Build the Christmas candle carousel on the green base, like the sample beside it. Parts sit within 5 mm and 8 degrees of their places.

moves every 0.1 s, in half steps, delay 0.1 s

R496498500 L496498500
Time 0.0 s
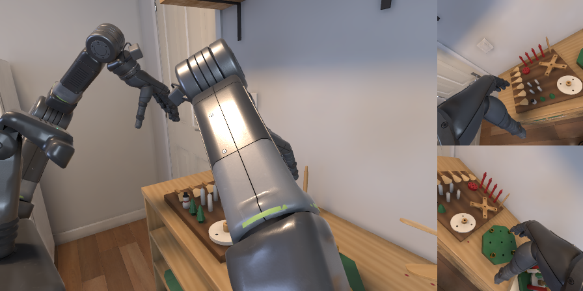C515 R513551349500600500572500569096t515488623i521606624m504606625r487607622l472604602e510547268 L456531419500600500428500431096t515512623i521394624m504394625r487393622l472396602e377526426

R496492498 L496492498e506502504
R494478496500500498500e509496513 L492478495e515500507
R492462495e511488517 L491462493502500498500e519490508
R492450497502500498500e508478519 L492450495e522480504
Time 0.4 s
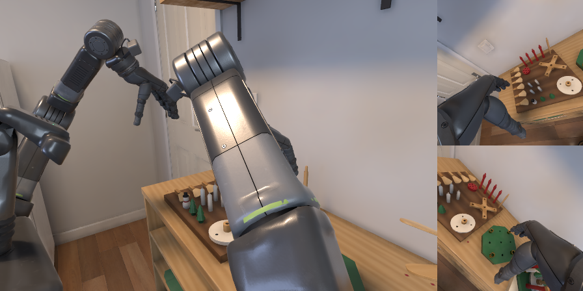C515 R512547348501600500572500569096t515488623i521606624m504606625r487607622l472604602e511546270 L456527418500600500428500431096t515512623i521394624m504394625r487393622l472396602e380525426

R494438498e502464518 L494440498e522470498
R496440498e499460514 L496442498e521466494
R498452500e495460508 L498452500e512468495
R498454502e496462506 L500456502e510468495
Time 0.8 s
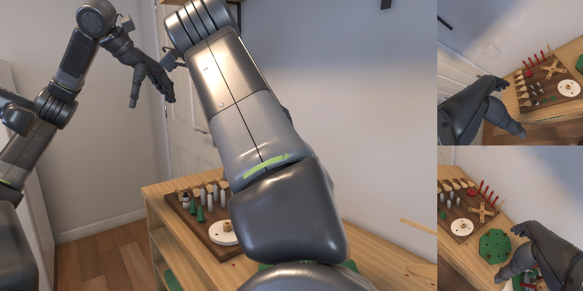C515 R512536347501600501572498569096t515488623i521606624m504606625r487607622l472604602e511540272 L455516417501600501428501431096t515512623i521394624m504394625r487393622l472396602e383520426

R498454502e496460504 L500456502e508468495
R498454502e494460503 L498454502e509466493
R498458502e494462503 L498458502e506468495
R500458502e496462506 L498458502e511470493
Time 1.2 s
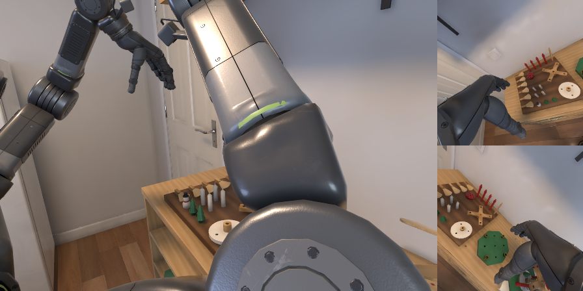C515 R512527348501600501572499569096t515488623i521606624m504606625r487607622l472604602e510531273 L455507417500600501428501431096t515512623i521394624m504394625r487393622l472396602e385513424

R500458502e496462504 L500460502e509470493
R500460502498500502500e496466506 L500462502e507468493
R500466502e498470506 L500468504498500500500e502470494
R500476504e500478504 L500476504e500474500
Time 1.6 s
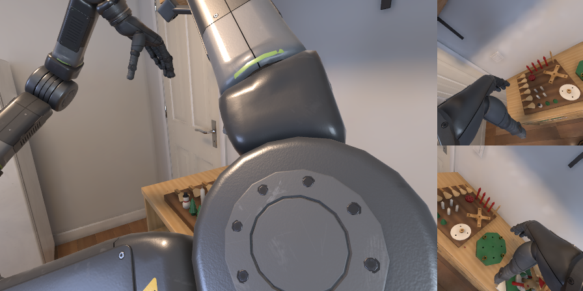C515 R512518348500600500572500569096t515488623i521606624m504606625r487607622l472604602e509522274 L456498418500600500428500431096t515512623i521394624m504394625r487393622l472396602e386505422

R500490504e502492504 L500488504e500486504
L500498502500500500500
hold
hold
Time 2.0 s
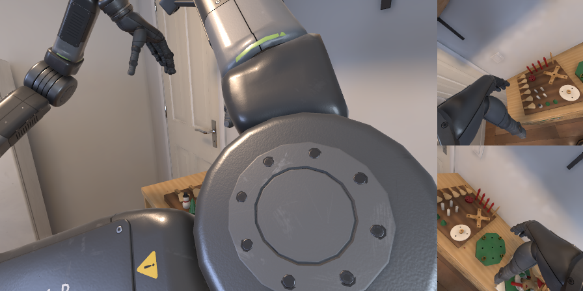C515 R513518349500600500572500569096t515488623i521606624m504606625r487607622l472604602e509521274 L457498419500600500428500431096t515512623i521394624m504394625r487393622l472396602e386503423

hold
hold
B502504498
B507513494
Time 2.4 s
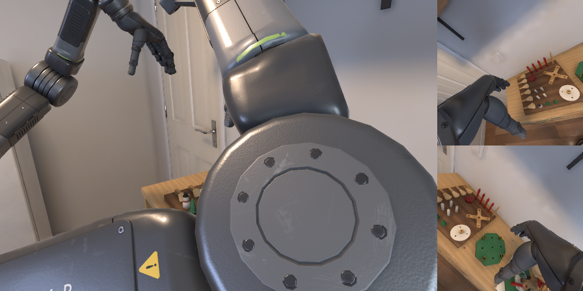C515 R513518348500600500572500569096t515488623i521606624m504606625r487607622l472604602e509521274 L457497418500600500428500431096t515512623i521394624m504394625r487393622l472396602e386503423

B513524490
B518533486
B522541482
B526549479
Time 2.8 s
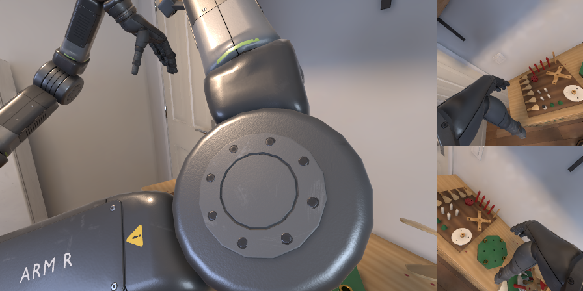C515 R510517356500600500574500567096t515488623i521606624m504606625r487607622l472604602e505521281 L456497428500600500426500433096t515512623i521394624m504394625r487393622l472396602e386504433

B530554476
B532557475
B532559474
B533560474
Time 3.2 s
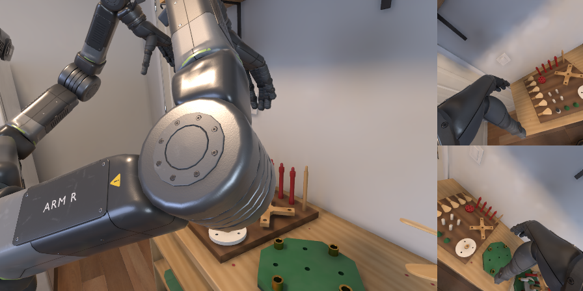C515 R506518375500600500579500561096t515488623i521606624m504606625r487607622l472604602e494521302 L458497451500600500421500439096t515512623i521394624m504394625r487393622l472396602e389503463

B532559474
B530555476
B528551478
B524544481
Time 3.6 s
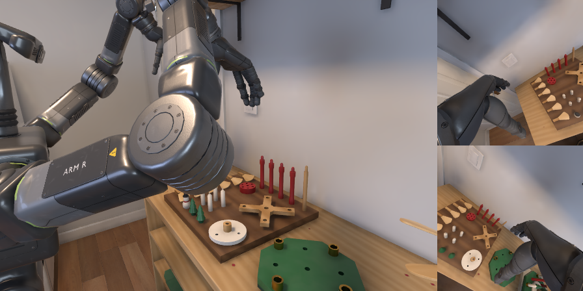C515 R503517391500600500583500555096t515488623i521606624m504606625r487607622l472604602e488521316 L460497470500600500417500444096t515512623i521394624m504394625r487393622l472396602e392503483

B520536484
B515528487
B510518492
hold
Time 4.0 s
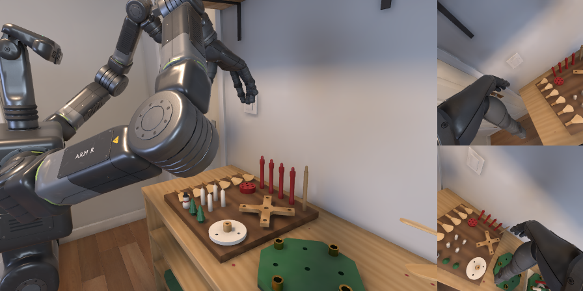C515 R502517403500600500586500552096t515488623i521606624m504606625r487607622l472604602e482521330 L463498484500600499414500448096t515512623i521394624m504394625r487393622l472396602e396503502

hold
hold
hold
hold
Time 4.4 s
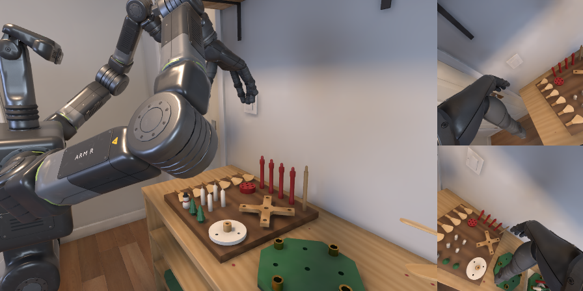C515 R502517401500600500586500552096t515488623i521606624m504606625r487607622l472604602e482521330 L463497482500600500414500449096t515512623i521394624m504394625r487393622l472396602e396503503

hold
hold
hold
hold
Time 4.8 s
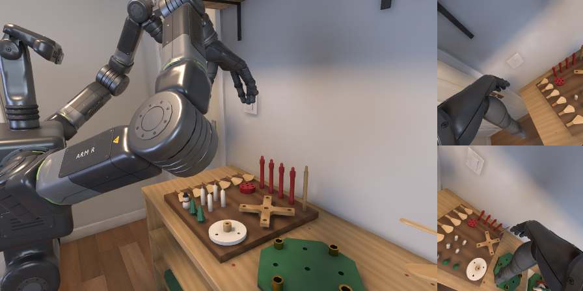C515 R503518403500600500586500552096t515488623i521606624m504606625r487607622l472604602e482521331 L463497483500600500414500448096t515512623i521394624m504394625r487393622l472396602e396503503

hold
hold
hold
Ri501500500r500494501l500499500
Ri502500500m501500500r500467498l502482507
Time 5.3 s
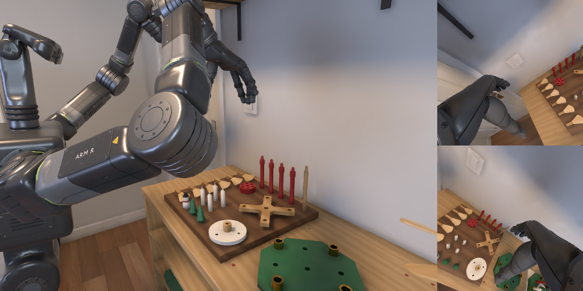C515 R503517402500600500586500552096t515488623i521606624m504606625r487607622l472604602e482521331 L463497483500600500414500448096t515512623i521394624m504394625r487393622l472396602e396503503

Rm502500500r502438474l505451500
Ri502500500m502500500r502445453l507438474
Rr503470452l505457455
Rl503484459
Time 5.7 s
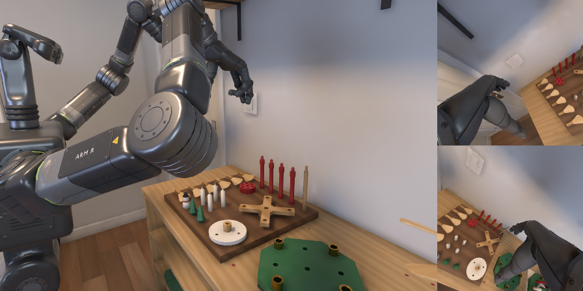C515 R503517402500600500586500552096t515488623i524605624m506606625r490541579l478539581e482521331 L463497483500600500414500448096t515512623i521394624m504394625r487393622l472396602e396503503

Rl500499480
hold
Rr500500498l501500498
R496500502502500502500l501501499
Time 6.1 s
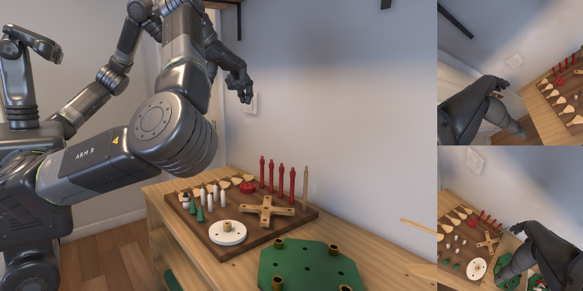C515 R503517402500600500586500552096t515488623i524605624m506606625r490540569l478538561e482521331 L463497483500600500414500448096t515512623i521394624m504394625r487393622l472396602e396503503

R492504505504498504500r500500498
R489508509505496508500r500500498
R485512513509494513500
R481516516510494519500
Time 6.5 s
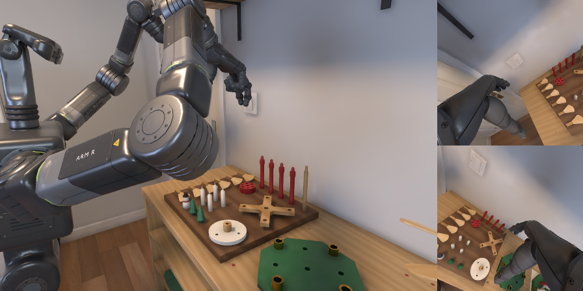C515 R501519404494600504584503554096t515488623i524605624m506606625r490540567l479539560e483523330 L463497483500600500414500448096t515512623i521394624m504394625r487393622l472396602e396503503

R476520518514494523500
R472520520516492527500
R466520521519492532500
R460518523521492538500
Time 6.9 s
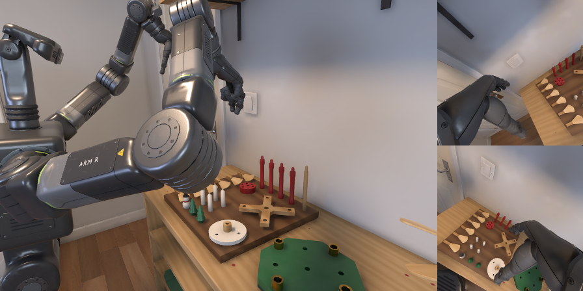C515 R495524408475596514580512559096t515488623i524605624m506606625r490540567l479539560e484528329 L463497483500600500414500448096t515512623i521394624m504394625r487393622l472396602e396503503

R456514520522492544500
R452508518524494548500
R450502516526494552500
R447494514527494558500e498536478
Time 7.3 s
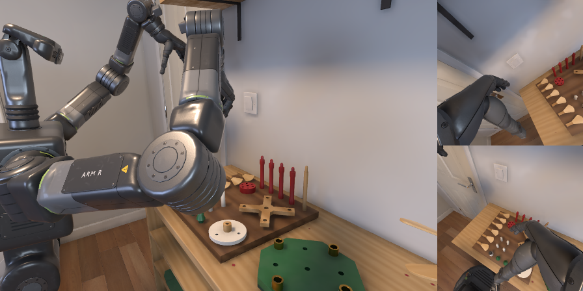C515 R485526413444578528570527566096t515488623i524605624m506606625r490540567l479539560e485536327 L463497483500600500414500448096t515512623i521394624m504394625r487393622l472396602e396503503

R447484508527496566500e496540476
R452470502526498570500
R458458498526500574500
R464442493528500579500
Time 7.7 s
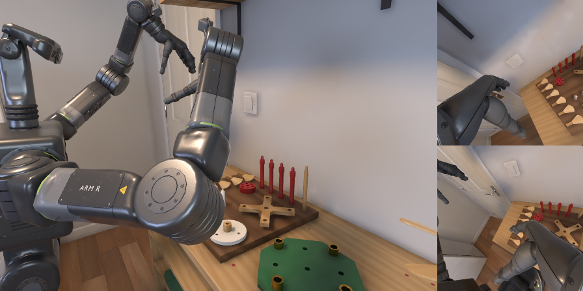C515 R475520414418543537554541573096t515488623i524605624m506606625r490540567l479539560e484542323 L463497483500600500414500448096t515512623i521394624m504394625r487393622l472396602e396503503

R471426488527500583500
R481410482529502583500e486530471
R496398478529502585500e483522466
R512390473529504589500e483516468
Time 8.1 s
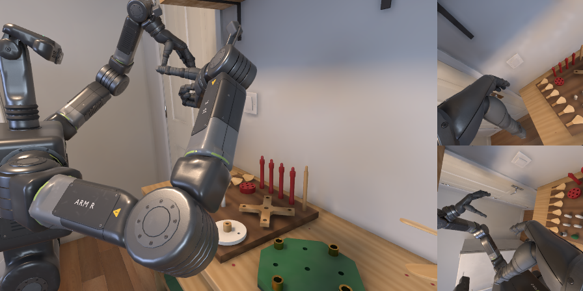C515 R470502412410482541528549582096t515488623i524605624m506606625r490540567l479539560e482550317 L463497483500600500414500448096t515512623i521394624m504394625r487393622l472396602e396503503

R531386468528506595500e479514464
R551396466526506599500e479512466
R571410462522506602500e477508466
R590432461515504604500e475506464
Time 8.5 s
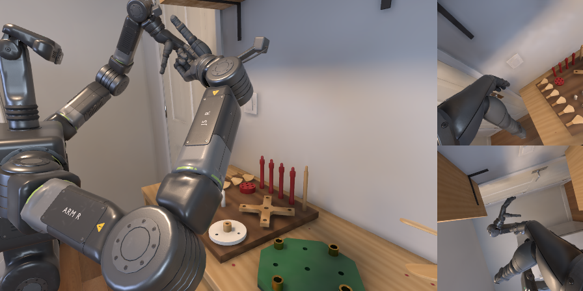C515 R480478404446423534499541591096t515488623i524605624m506606625r490540567l479539560e478553310 L463497483500600500414500448096t515512623i521394624m504394625r487393622l472396602e396503503

R605458465513502607500e477504468
R611486471509502609500e475504466
R608510477505500609500e478502472
R600524484505498607500e484500479
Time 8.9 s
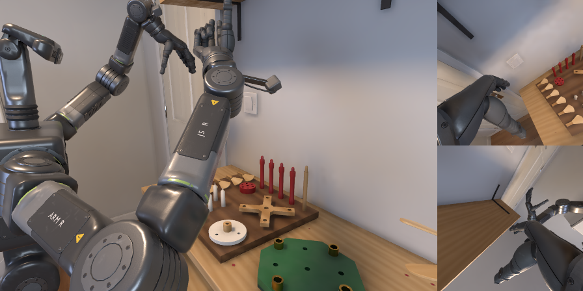C515 R505470397516405527475523594096t515488623i524605624m506606625r490540567l479539560e473553304 L463497483500600500414500448096t515512623i521394624m504394625r487393622l472396602e396503503

R579524495506498599500e500498500
R556512505505496587500e513498515
R531492513508494573500e524494528
R510482521507492565500e531482541
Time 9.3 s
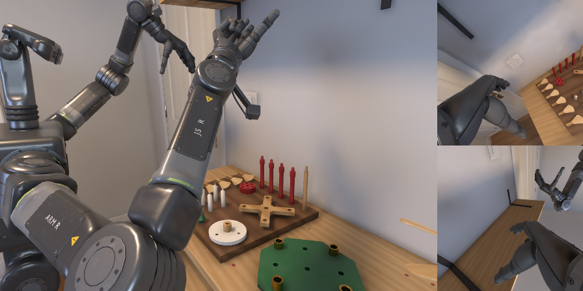C515 R524476396575438525465495594096t515488623i524605624m506606625r490540567l479539560e474552304 L463497483500600500414500448096t515512623i521394624m504394625r487393622l472396602e396503503

R494474524507492559500
R480476526505492555500
R471484530502490552500
R467498529497490554500
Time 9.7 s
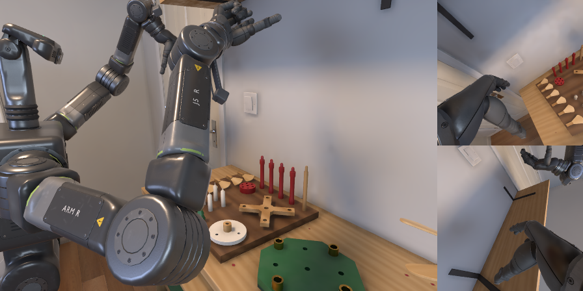C515 R522473401592471528465477591096t515488623i524605624m506606625r490540567l479539560e480547314 L463497483500600500414500448096t515512623i521394624m504394625r487393622l472396602e396503503

R469524532491490559500
R479566532482490569500
R492616529475490580500
R500654520469494588500e498498496
